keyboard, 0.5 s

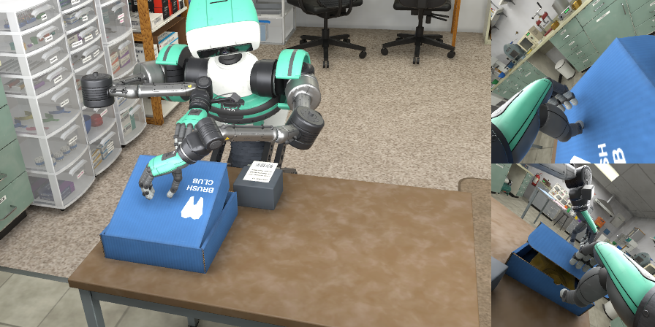R -182 773 1442, -10 88 -46, -20 -47 -86, 50, tips 15 14 125, 21 79 125, 4 80 125, -13 79 121, -28 81 110. L -259 777 1253, -21 98 0, 98 21 -3, 31, tips 15 -23 124, 21 -69 125, 4 -69 125, -12 -70 121, -28 -72 109. Base. Camera 926, -3 49 87, 100 5 0

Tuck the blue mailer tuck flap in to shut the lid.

R> a3 f20 s10 k2 j1 middle 1 0 0 L> a5 f9 s19 x1 thumb 0 -1 0
